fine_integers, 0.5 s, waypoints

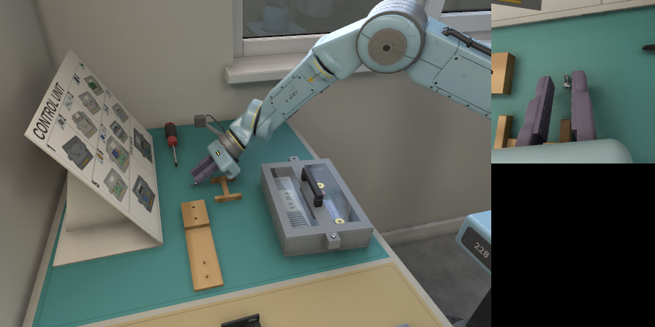R 682 -386 29, 83 12 -54, 13 -99 -1, 20. Base. Camera 738 264 495, -21 -80 -57, -97 25 1
68236,-38556,2895,-26929,-1743,-14635,1967,0,0,0

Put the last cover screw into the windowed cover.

68226,-38340,1340,-26931,-1683,-14606,1967,-4,7,-1
